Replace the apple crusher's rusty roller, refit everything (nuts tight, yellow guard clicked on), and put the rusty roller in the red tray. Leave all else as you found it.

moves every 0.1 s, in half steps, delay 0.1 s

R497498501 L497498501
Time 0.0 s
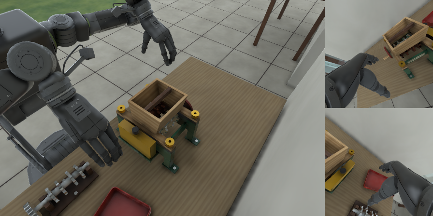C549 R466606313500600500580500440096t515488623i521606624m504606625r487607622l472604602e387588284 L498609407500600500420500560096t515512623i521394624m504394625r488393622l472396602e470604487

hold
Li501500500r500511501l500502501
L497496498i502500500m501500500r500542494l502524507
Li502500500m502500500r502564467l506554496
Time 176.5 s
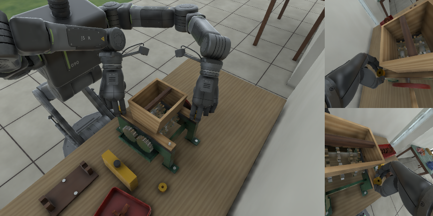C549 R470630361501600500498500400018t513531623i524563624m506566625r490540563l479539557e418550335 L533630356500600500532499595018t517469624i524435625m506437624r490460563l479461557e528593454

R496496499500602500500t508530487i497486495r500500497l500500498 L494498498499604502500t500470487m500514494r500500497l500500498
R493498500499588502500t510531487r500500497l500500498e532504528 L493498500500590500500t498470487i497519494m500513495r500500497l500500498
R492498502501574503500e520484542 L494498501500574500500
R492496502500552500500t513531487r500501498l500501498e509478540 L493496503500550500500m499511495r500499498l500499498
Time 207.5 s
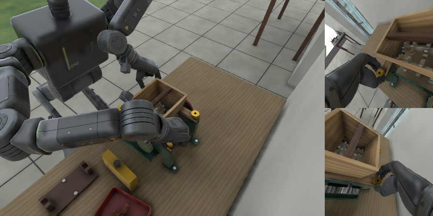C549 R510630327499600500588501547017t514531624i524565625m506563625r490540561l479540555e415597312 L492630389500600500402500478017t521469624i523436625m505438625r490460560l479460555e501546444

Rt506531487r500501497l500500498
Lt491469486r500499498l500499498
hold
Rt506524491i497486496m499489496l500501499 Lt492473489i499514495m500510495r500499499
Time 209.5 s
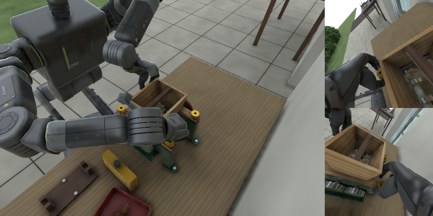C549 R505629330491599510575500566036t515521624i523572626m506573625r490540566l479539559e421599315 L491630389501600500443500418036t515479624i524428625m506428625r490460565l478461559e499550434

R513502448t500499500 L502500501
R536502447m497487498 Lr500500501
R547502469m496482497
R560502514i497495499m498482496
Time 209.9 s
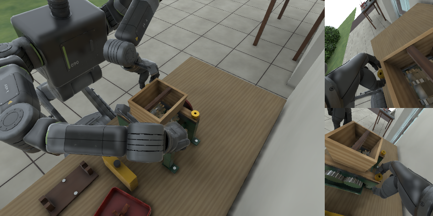C549 R508629324490599511573500568043t516522624i529580626m507580627r490540566l479539559e423599317 L492630390501600500442500418036t515479624i524428625m506428625r490460566l478461559e500550434

R545502562i495489498m500492498e527492521
R501496585i499496499m500502500
R450492553i499500500m500505501
R422494498m500505501
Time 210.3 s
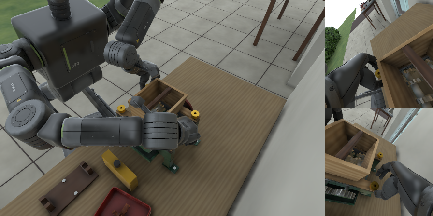C549 R513630331490599510575501566041t504514624i523571625m506569624r490540566l479539559e428597320 L492630388500600500442501418036t515479624i524428625m506428625r490460566l478461559e500550434

R434494451t511510500i500501500
R475500437t502503500
R514504447t500501500
R535504449m498486498
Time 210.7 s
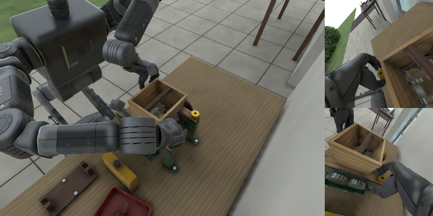C549 R504629326491599511574499567042t516522624i523572625m508585627r490540566l479539559e419599314 L491630389501600500442500418036t515479624i524428625m506428625r490460566l478461559e499550434

R540502462496500499500t499499500m498482497
R542500495493496496500i496493500m499483497
R528500531489474491500i496486499m500495499e537488525
R496496545485438483500i498492499m500503501e520492516
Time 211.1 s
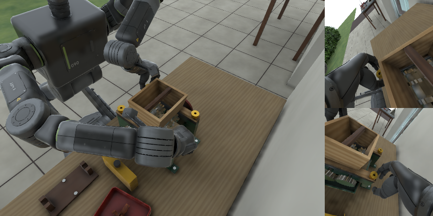C549 R512630323491599509572500570034t515521624i524574626m506567624r490540566l479539559e428598320 L492630389500600500442500418036t515479624i524428625m506428625r490460566l478461559e500550434

R475494537486428481500i500499500m500505501
R479496520492452487500m500504501
Ri501502500
hold
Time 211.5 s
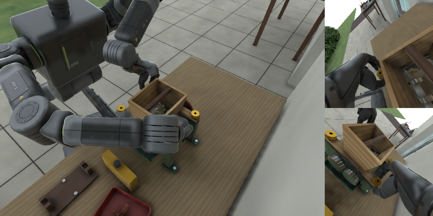C549 R510630328500600500542500591035t515521624i524571625m506572625r490540566l479539559e430597322 L491630389501600500442500418036t515479624i524428625m506428625r490460566l478461559e499550434

Ri500501500
hold
hold
R498496503
R497494505 L497496505
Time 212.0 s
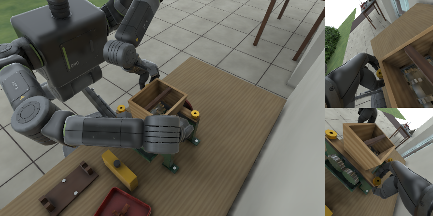C549 R510630328500600500542500591036t515521624i524572625m506572625r490540566l479539559e431597322 L492630389500600500442500418036t515479624i524428625m506428625r490460566l478461559e499550434

hold
hold
hold
R498498503500480500500t500502500i500498500m500498500 L499498502500488500500t500498500i500501500m500501500e489494495
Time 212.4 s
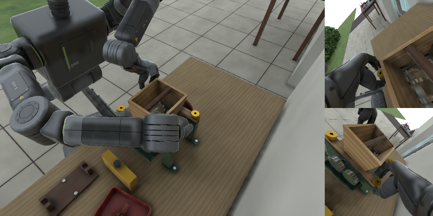C549 R510629328500600500542500591036t515521624i524572625m506572625r490540566l479539559e430597322 L491630389500600500442500418036t515479624i524428625m506428625r490460566l478461559e499550434

R499498504500464500500t500508500i500492500m500492500 L499498502500478500500t500493500i500507500m500507500e472482491
R501498506500470500500t500512500i500488500m500488500 L501498503500482500500t500489500i500511500m500511500
Rt500511500i500488500m500488500 L501498503500492500500t500489500i500511500m500511500
Rt500503499i500500499m500500499 Lt500499500i500503500m500502500
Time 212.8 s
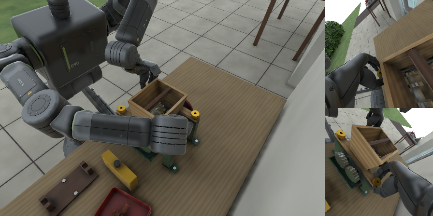C549 R510629328500600500527500596024t515526625i524566625m506565626r490540566l479539559e436595327 L491630389500600500450501413025t515474624i524434625m506434625r490460566l478461559e496547433

R498498503499504502500t501514495i499497498m500497497r500501498l500500499 L499498502500504500500t501488496i499503498m500501498r500499498l501500499
R499498502499530502500t502527489i498492496m500491494r500500497l501500497 L499500502500532500500t503476491i498509496m500507495r500500497l501500497
R498498503498560499500t503532487i498488496m499487494 L498498503500562500500t503472489i498511495m500509495e499486519
R498496503499584497500t503529488m499487494r500500497 L499496504498584499500t503473490i498513496m499509496r500500497
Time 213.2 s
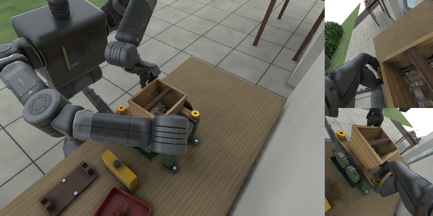C549 R510629328499600499532501595019t516529624i524563625m506564625r490541564l479539558e434596326 L491630389500600501445501416020t515471624i524436625m506437624r490460565l479461558e496547434

R499496504499598497500t505530488i498485495m499483493r500500497l501500498e407504438 L502496504498598499500t502472489i498515495m499510496r500500497l500500498
R503496502500602500500t509530488i498487495m499481492l500500498 L503496502500604500500t499473489i498517494l500500498
R503496502501600498500t512529488r500500497l500500498 L503496502500602500500t496471488i498521493m500510496r500500497l500499498e552516559
R503494499501582498500t516530488i497490496l500500498 L503496499500584500500t493471488m501508497l501499498
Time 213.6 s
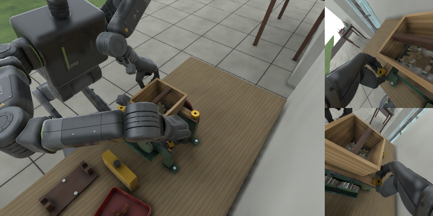C549 R509630328499600499580502560016t506531623i525559624m506565625r490540561l479539555e418597313 L491630390500600500407501463016t523469623i522434625m505441623r491460561l479461555e498544441

R503494499501548498500t519530488r500501497l500501498 L502496497497548501500t491471488i499522492m501506497r499500497l500499498
L499496497498518499500t488472488i498522492r499499497l500499498
Rt522531487r500501498l500501498
Lt485472487l500499498
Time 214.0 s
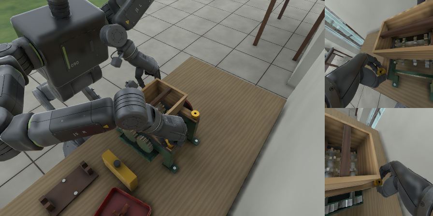C549 R510630329499600500596501528014t504531622i525557623m505564625r490541558l479540553e412595311 L491630390500600500400500499014t527467623i524434625m505444623r490460558l479459553e505547448

Rt518526491i498493498m500485494r500501499 Lt491477491i497518494m500503498r500499499
Rt508510498i499497499m500494498l500500501 L501494496t494491497i499507498m500501499r500499500l500501500
R502492497t499500500i500500499m499500500r500500501 Lt500501500i500499500m500499500r500500501l500501501
Rt500499500i500501500m500501500 Lt500502500r500501501
Rt500498500i500502500m500502500 L501494496i500498500m500497500
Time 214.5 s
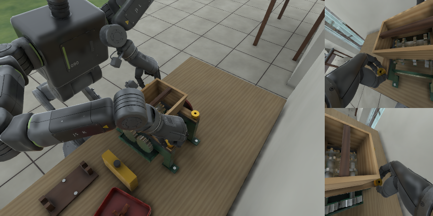C549 R510629329499600500596500527017t503530623i526558623m505566625r490541557l478540552e412595311 L491630390501600500400501500016t527468623i525432626m504444623r490459557l478459552e505547448

R499496497t501498500i499502500m500502500 Lt499502500i500498500m500496500
R498496499t502495500i499505500m500505500r500499501l500500501 L501492496t498505500i500495500m501491501r500500501l501500501
R499482497500488500500t507494501i499508501r500498503l501498503 L498484496500494500500t492510501i500493500m501484502r500500503l501502502
R498464492500474500500t508496501i498509501m501502500r500498503 L497472501499486502500t491509501i499496500m501482502l501501505
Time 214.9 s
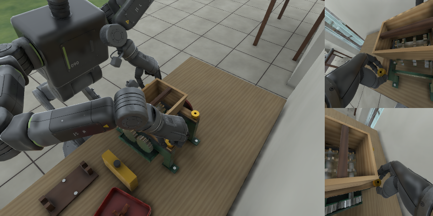C549 R510629328499600500596500527023t504527623i525562624m505568625r490541558l478540553e412595311 L492629390501600500400501500022t527471623i525430626m504440623r490460558l478459552e505547448

R481458468500472500500t508499501i499506501r500500505l501498503 L500468514500476500500t492505501i499499500m501490501
R456462439500482500500l500500502e475490490 L507466529500470500500t495502500m501498500r500499504l500500503
R430474432500510500500t503500501r500501503l500500502 L523472549500478500500t497500500i500501500m501502500l500500502
R417482444500540500500r500500502 L538474566500492500500t498500500r500499503l500500502
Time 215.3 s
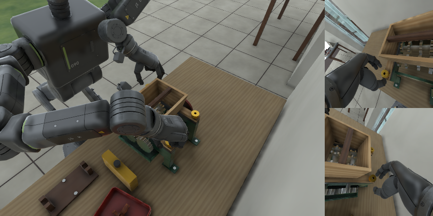C549 R507623322499600500591501541032t513523624i524570625m506570625r491540563l479538556e411593310 L492624392500600500401500487040t517480624i524426626m506424625r490459561l479461557e503544450

R410494476499568502500r499500502l500500502 L542478574500510500500r500500502
R409498499499588502500t501500500 L538476573500522500500
R408502515500598500500 L529472568500536500500
R407504517500602500500l500501501e425472498 L521468565500546500500r500501501
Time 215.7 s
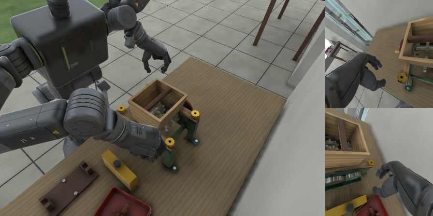C549 R490621315499600500600501503032t514523625i524570625m506570625r490540565l479538559e391591305 L499620404500600500401500489039t515480624i524426626m506426625r490459565l478461559e508545468

R414514517500596500500 L518464563500554500500e529560633
R426532513500584500500 L517462564500560500500l500500501e526582640
R447552510502560501500 L516466562501558498500e525598628
R472568505501532503500 L515470553501552498500
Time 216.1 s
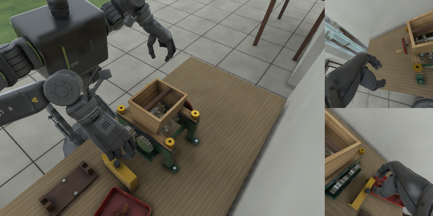C549 R473624317501600500582500443032t515523625i524570625m506570625r490540566l478539559e379587305 L503613417500600500403500524039t515480624i524426626m506426625r490460566l478461559e513556494

R491560503 L509478537501538498500
R497534501
hold
R498500499500500500500
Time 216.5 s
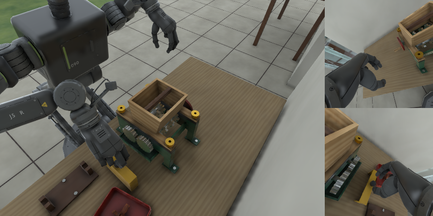C549 R470635318500600500573501432032t515523625i524570625m506570625r490540566l478539560e378591304 L505609424500600500413501549039t515480624i524426626m506426625r490460566l478461560e514569510

hold
R499498502 L499498502
hold
R499508502
R500528500
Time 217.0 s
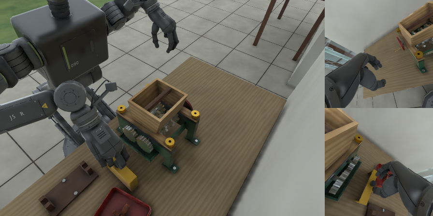C549 R470635318499600500573501432032t515523625i524570625m506570625r490540566l478539560e378591304 L505609424501600500413500549039t515480624i524426626m506426625r490460566l478461560e514569509

R499544497
R498546499
R497532501
R499514502
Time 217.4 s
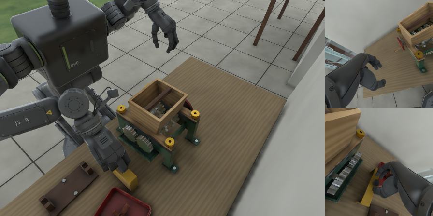C549 R470643318499600500573501432032t515523625i524570625m506570625r490540566l478539560e378595304 L505609424500600500413500549039t515480624i524426626m506426625r490460566l478461560e514569509

R499502502
hold
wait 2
R498498499
R499498497
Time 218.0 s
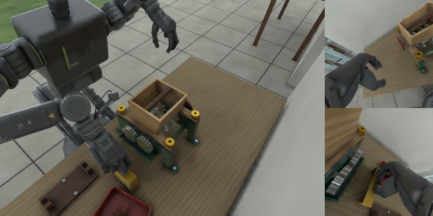C549 R470644318499600500573501432032t515523625i524570625m506570625r490540566l478539560e378595304 L505609424501600500413501549039t515480624i524426626m506426625r490460566l478461560e514569509

hold
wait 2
Rt500503500i500498500m500497500
Rt500506500i500496500m500495500
Ri500496500m500495500
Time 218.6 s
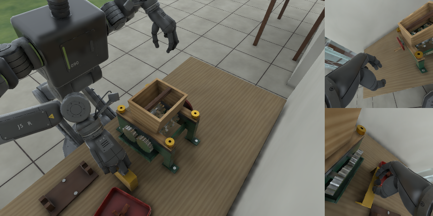C549 R470644317499600500573501432031t515523625i524570625m506569625r490540566l478539560e378595304 L505609424500600500413500549039t515480624i524426626m506426625r490460566l478461560e514569509

Rt500505500i500496500m500495500
Rt500505500i500496500m500495500
Rt500505500i500496500m500495500
Rt500500499i500496500m500497500
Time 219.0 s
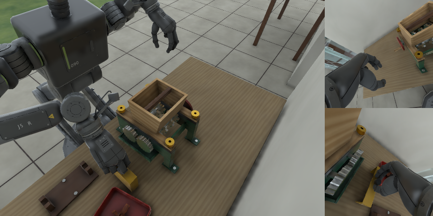C549 R470644317499600500573501432019t515530625i524565625m506563625r490540566l478539560e378595304 L505609424500600500413501549039t515480624i524426626m506426625r490460566l478461560e514569509

Rt500500499i500496500m500500499
Ri500496500m500500499
Ri500495500
Ri500495500
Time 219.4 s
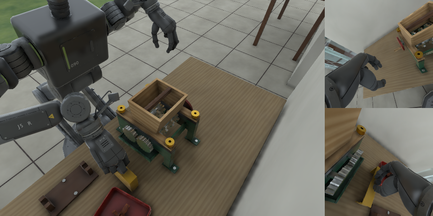C549 R470644317499600500573501432017t515529624i524560625m506563625r490540566l478539560e378595304 L505609424500600500413500549039t515480624i524426626m506426625r490460566l478461560e514569509

Rt500503499i499499499m500499499
Rt501509498i499498499m500496499r500500498l501500498
Rt501511497i499498498m500496498r500500497
R499496502t501511498i499496499m500496499l501501497
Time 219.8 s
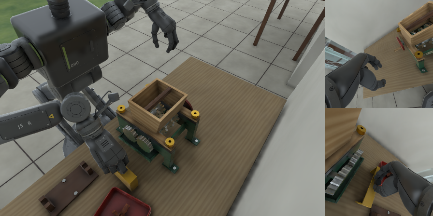C549 R470644317499600500573501432015t515530624i524559625m506562625r490540565l479539559e378595304 L505609424501600500413501549039t515480624i524426626m506426625r490460566l478461560e514569509

R499484502t501512497i499494498m500494498r500500497
R499466502t501513496i499493498r500500497l501500498
R499440502498496499500m499493497l500500498e498472503
R499422504500492500500t501514496i498492498m499492497r500500497l500500498e495464504
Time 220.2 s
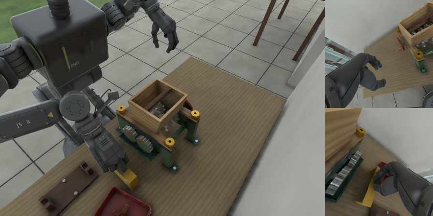C549 R470642317500600500573501432014t515531624i524559625m507562625r490540562l479540556e378595304 L505609424500600500413500549039t515480624i524426626m506426625r490460566l478461560e514569509

R507416512500492500500l500500498
R515426524500492500500t501516495i498492497m500491496r500501497l500501498
R525448541t502518494i498491496m500490496l500501498
R532470553500496500500t502520493i498490496r500501498l500501498
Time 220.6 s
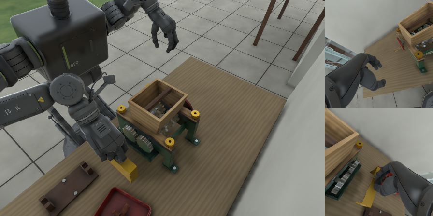C549 R472628319500600500577500436013t515531624i523558625m506561625r490540559l478540553e380588305 L505609424501600500413501549039t515480624i524426626m506426625r490460566l478461560e514568509

R536488558r500501498l500501498
R535496555e558484510
R520500538r500501499e538486508
R508498517
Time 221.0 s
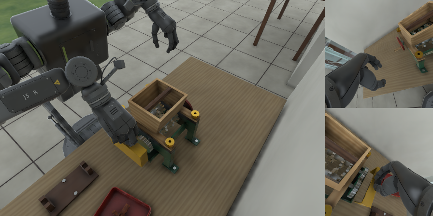C549 R479624330500600500578500437013t515532624i523558625m506561625r490541556l478542551e390585306 L505609424500600500413500549039t515480624i524426626m506426625r490460566l478461560e514568509

hold
Rm500489495r500502500
hold
R503498507498500499500
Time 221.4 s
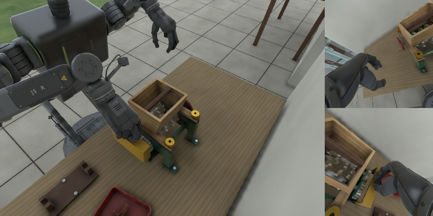C549 R480624332500600500578500437013t515532624i523558625m506561625r490542556l478542551e392584307 L505609424501600500413501549039t515480624i524426626m506426625r490460566l478461560e514568509

R514496519494500498500
R520496531489500498500
R521496533491500496500
R511500527
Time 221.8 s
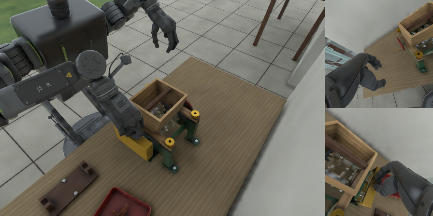C549 R482624334501600497578497437013t515532624i523558625m507561625r490544556l478542551e396583308 L505609424501600500413501549039t515480624i524426626m506426625r490460566l478461560e514568509

R504506515
R499508504498500499500
R497506501
R494504501
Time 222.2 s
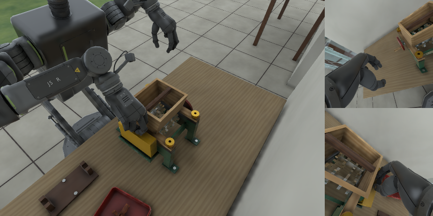C549 R484625338502600494578495437013t515532624i523558625m507561625r490544556l478542551e400583309 L505609424500600500413501549039t515480624i524426626m506426625r490460566l478461560e514568509

R489502502
R490500501502500501500
R495500497505500503500
R502502494506500506500
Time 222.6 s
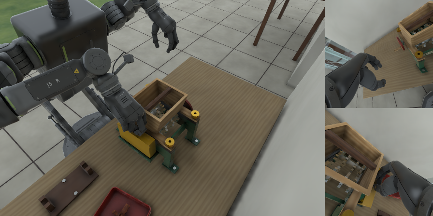C549 R483626338502600494578495437013t515532624i523558625m507561625r490544556l478542551e399583308 L505609424500600500413501549039t515480624i524426626m506426625r490460566l478461560e514568509

R506504494506500506500
R505504496504500505500
hold
hold
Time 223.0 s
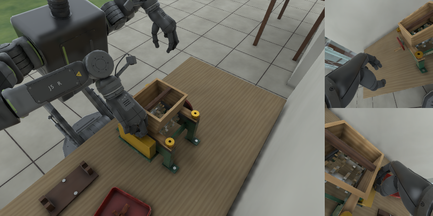C549 R484627337498600498578500437013t515532624i523558625m507561625r490544556l478542551e400584308 L505609424500600500413501549039t515480624i524426626m506426625r490460566l478461560e514568509

hold
Rt501520493i499491497m499489495
hold
R499504502
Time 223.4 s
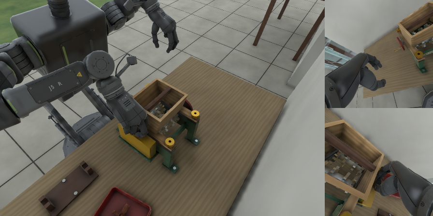C549 R484627337498600498578500437013t515532624i524558625m507561625r490544556l478542551e400584308 L505609424500600500413501549039t515480624i524426626m506426625r490460566l478461560e514568509

R497508501
R497514501
R497518501
R498522499
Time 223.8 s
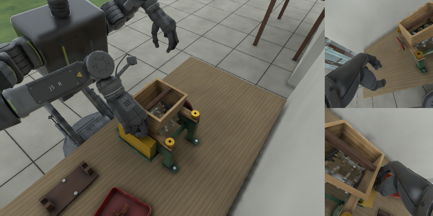C549 R484627337499600498578500437012t515532624i524557625m506561625r490544556l478542551e400584308 L505609424501600500413501549039t515480624i524426626m506426625r490460566l478461560e514568509

R497526498
R497528498t503521493m499491497
R497530498
hold
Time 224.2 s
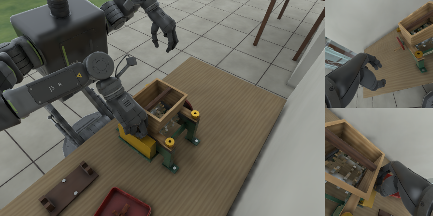C549 R484628337499600497578499437012t514531624i524557625m506561624r490544556l478542551e400585308 L505609425501600500413501549039t515480624i524426626m506426625r490460566l478461560e514568509

hold
hold
R498518499
R498510499e502496501
R498504499
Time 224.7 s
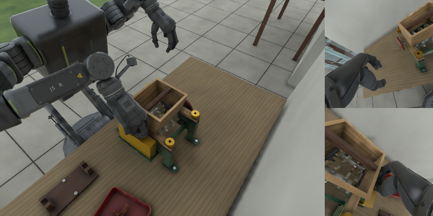C549 R484628337499600497578499437012t514532624i524556625m505561624r490544556l478542551e400585308 L505609425501600500413501549039t515480624i524426626m506426625r490460566l478461560e514568509

R498498499
R498494499
R498490499
hold
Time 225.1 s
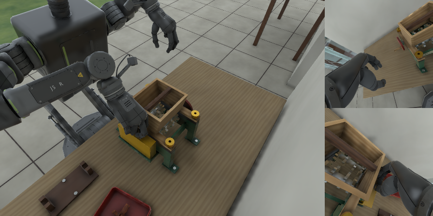C549 R484628337497600498578501437012t515532624i524557625m505561625r490544556l478542551e400584308 L505609424500600500413500549039t515480624i524426626m506426625r490460566l478461560e514568509

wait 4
R498496499t501510497i499496498m500495498
R498498499t500501500i500501500m500499500
Rt500499500m500501500
R497500501t500499500i500502500m500502500
